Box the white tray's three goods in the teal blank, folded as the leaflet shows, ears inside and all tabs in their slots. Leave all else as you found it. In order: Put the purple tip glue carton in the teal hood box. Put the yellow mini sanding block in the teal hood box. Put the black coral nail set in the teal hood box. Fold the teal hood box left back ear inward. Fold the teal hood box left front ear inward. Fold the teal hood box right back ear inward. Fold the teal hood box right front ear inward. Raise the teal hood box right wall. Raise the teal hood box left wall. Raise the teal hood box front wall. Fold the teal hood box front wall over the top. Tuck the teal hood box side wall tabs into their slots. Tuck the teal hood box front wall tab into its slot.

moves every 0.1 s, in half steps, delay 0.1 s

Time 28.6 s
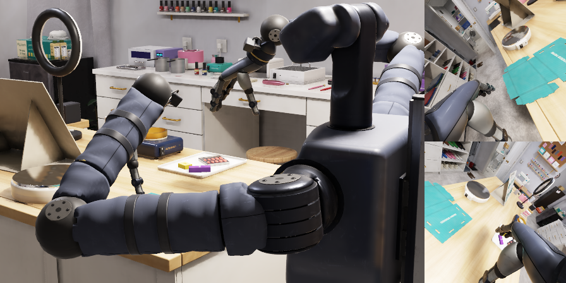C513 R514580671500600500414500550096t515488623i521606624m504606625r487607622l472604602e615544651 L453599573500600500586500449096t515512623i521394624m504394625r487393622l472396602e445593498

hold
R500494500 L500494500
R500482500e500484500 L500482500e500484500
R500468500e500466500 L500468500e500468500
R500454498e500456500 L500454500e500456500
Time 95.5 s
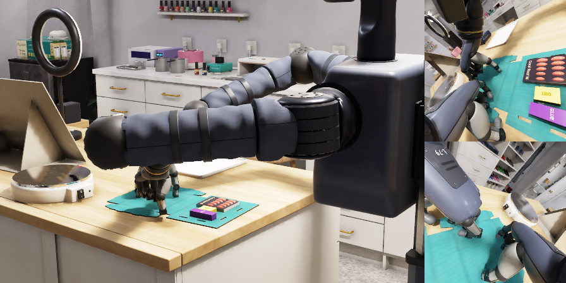C513 R465631663499600500400499497053t514499624i514592625m506544574r490540566l479539560e559556692 L469633635498600505521506402027t516482606i516424607m506456574r490460566l478461560e458568533

hold
Ri502504499 L494504504
Ri503504500 L492506506
Rt502502501 L492506506
Ri503504501
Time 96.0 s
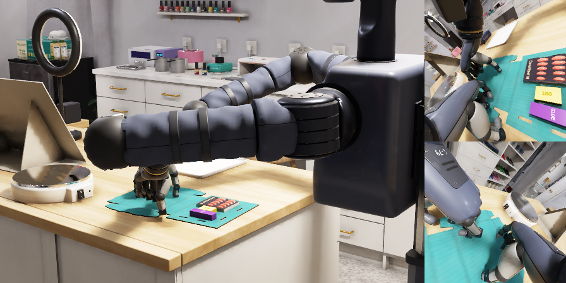C513 R465631663500600500400500497053t515500624i514592624m506544574r490540566l479539560e559556692 L469634636498600505521506402027t516482606i516424607m506456574r490460566l478461560e458568533

hold
hold
L494508504
L494514504
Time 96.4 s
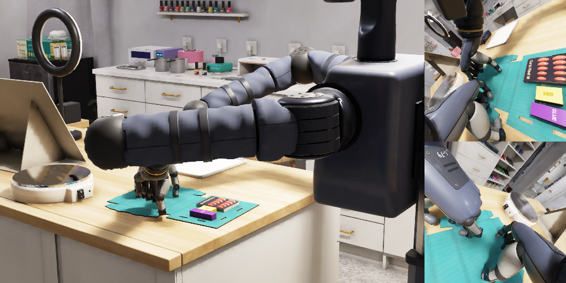C513 R465631664500600500400500497053t515500625i515592626m506544574r490540566l479539560e559556692 L469634636498600505521506402027t516482606i516424607m506456574r490460566l478461560e458568533

Ri503505500 L494520504
L494522504
Rt501502500 L490516506
L484514508i500500501
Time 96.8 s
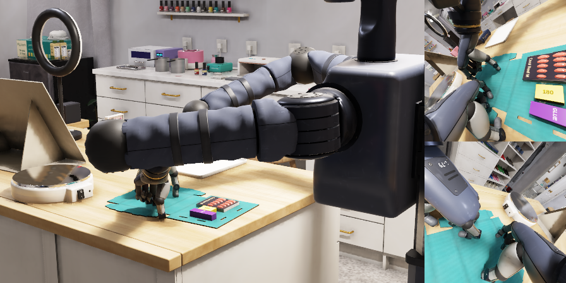C513 R465631664500600500400500497053t515501624i515594626m506544574r490540566l479539560e559556692 L468636636498600505521506402027t516482606i516424607m506456574r490460566l478461560e458570534

Rt500503500i500498500l500500499 L480514511
Rt500508501i500492501m500500497r500500498l500500498 L478512511
Rt500510501i500489501r500500497l500500497 L482506509
Rt501508501i501492501m500500497r500500497 L484502508i499499501
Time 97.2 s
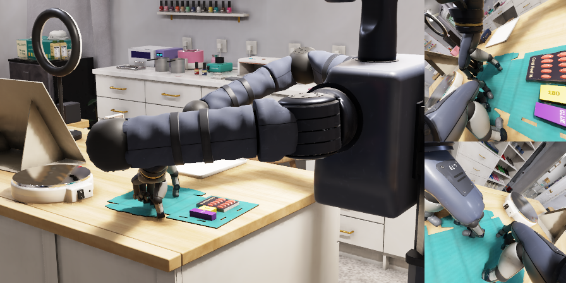C513 R465631663500600500400500497053t513500624i513593625m506544572r490540564l479539557e559557692 L467636637499600505521505402029t519484607i516424607m506456574r490460566l478461560e458569535

Rt502506501i502494501m500500497r500500497l501500497 L486498508t496498500
Rm500500497r500500497 L486494508t495498499i500499500e498484498
Rm500500497l500501498 L486490508t494497499e498482498
Rm500500497r499501498 L488490506t494496498e500494500
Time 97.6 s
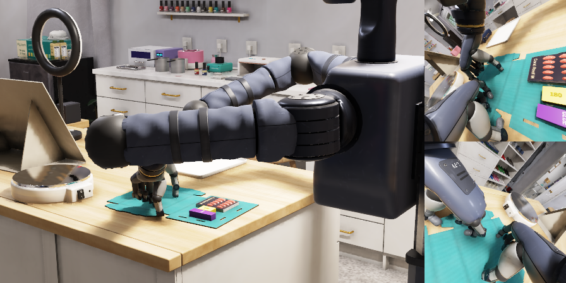C513 R465631663500600500400500497053t514500624i513593625m506544568r491540561l479539555e559557692 L466634637499600505521505402030t519485608i516423608m506456574r490460566l478461560e457568535

Rl500501499 L496498500t494496498e500498494
Rt501508501i502492501l500501499 L506508494t494496497i500501500
Rt501509501m500501498r500501498l500501498 L506520494t495497498
L500526498t499500500
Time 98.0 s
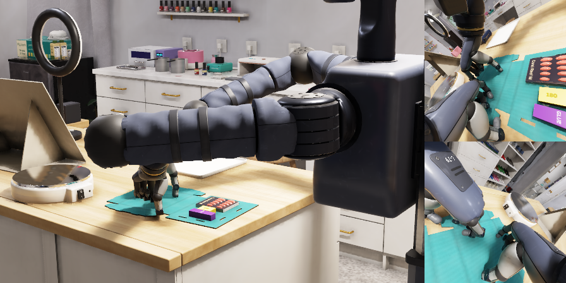C513 R464631663500600500400500497053t514500624i514592626m506544566r490541559l478541553e559556692 L468635636498600505521506402025t513480605i516424608m506456574r490460566l478461560e458568534

Rr500501498 L492520504t502502501
Rm500500499r500501499 L488514508t503502501
L482512511498500498500i500499501
L480512513t502501500i499498501
